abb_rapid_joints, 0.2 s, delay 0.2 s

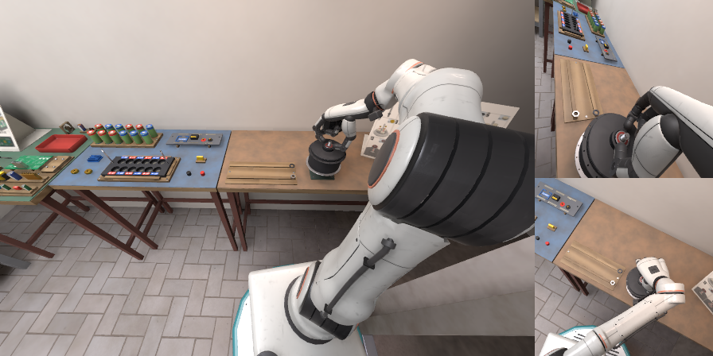R joints 37 3 100 14 86 -108, 520 -170 983, -2 4 -100, 80 60 1, 17, tips 24 40 155, 25 93 157, 9 62 96, -14 60 84, -31 57 76. Torso joints 352. Base. Head -9 49. Camera 18 144 1416, 65 -10 -75, -15 -99 0
MoveAbsJ [36.8,2.5,100.2,13.9,85.7,-108.3], vmax, fine, tool0;
g_MoveTo 16.7;
Set_thumb [24.5,39.7,155.0];
Set_index [24.6,93.1,156.7];
Set_middle [9.2,62.4,95.8];
Set_ring [-14.1,60.3,84.0];
Set_little [-31.1,56.6,75.9];
Set_torso [351.6];
Set_base [0.0,0.0,0.0];
Set_head [-8.7,48.8];

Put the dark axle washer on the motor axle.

MoveAbsJ [36.9,2.4,99.8,13.6,86.2,-108.2], vmax, fine, tool0;
g_MoveTo 16.2;
Set_thumb [24.6,39.8,154.6];
Set_index [24.5,93.6,156.8];
Set_middle [9.2,61.5,103.8];
Set_ring [-14.0,58.4,91.1];
Set_little [-29.7,53.8,80.8];
Set_base [0.1,0.0,0.0];
